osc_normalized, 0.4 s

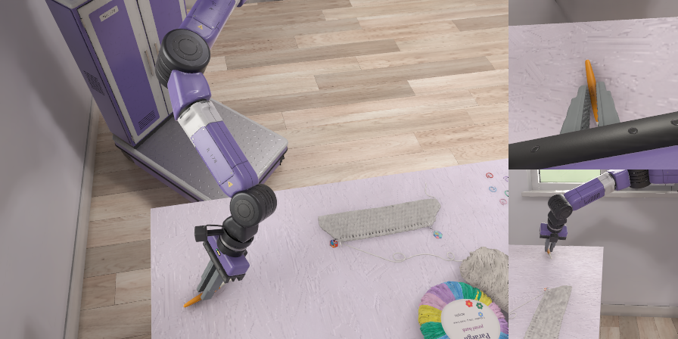R 673 -659 29, -10 -58 -81, -90 40 -17, 12. Camera 904 -793 881, -33 46 -83, 81 58 0

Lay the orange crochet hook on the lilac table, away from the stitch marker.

[-0.001, -0.001, -0.027, 0.000, 0.000, 0.000, 0.99]
